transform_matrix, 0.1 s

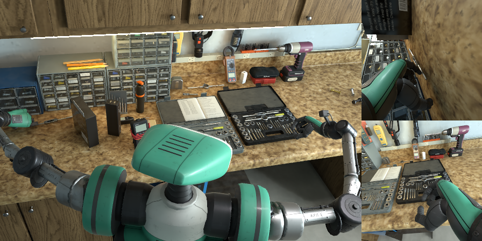R 553 -419 143, -1 67 -74, 100 1 0, 5, tips 17 32 107, 18 62 108, 6 43 74, -10 40 66, -21 39 59. L 524 705 19, 62 31 -72, -39 92 5, 47, tips 16 -5 123, 15 -89 124, 6 -44 74, -10 -40 66, -21 -39 59. Base. Camera -515 -9 1070, 75 3 -66, 11 -99 8
right matrix: -0.005 1.000 -0.007 0.553 0.743 0.008 0.669 -0.419 0.669 -0.002 -0.743 0.143; gripper: 0.005; thumb: 0.017 0.032 0.107; index: 0.018 0.062 0.108; middle: 0.006 0.043 0.074; ring: -0.010 0.040 0.066; little: -0.021 0.039 0.059
left matrix: -0.678 -0.391 0.623 0.524 -0.250 0.919 0.306 0.705 -0.692 0.052 -0.720 0.019; gripper: 0.047; thumb: 0.016 -0.005 0.123; index: 0.015 -0.089 0.124; middle: 0.006 -0.044 0.074; ring: -0.010 -0.040 0.066; little: -0.021 -0.039 0.059
base: 0.000 0.000 0.000

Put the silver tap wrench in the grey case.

right gripper: 0.006; thumb: 0.017 0.032 0.106; middle: 0.006 0.044 0.074; ring: -0.010 0.041 0.066
left matrix: -0.680 -0.391 0.621 0.524 -0.247 0.919 0.307 0.705 -0.691 0.055 -0.721 0.018; gripper: 0.045; thumb: 0.015 -0.006 0.121; index: 0.016 -0.085 0.119
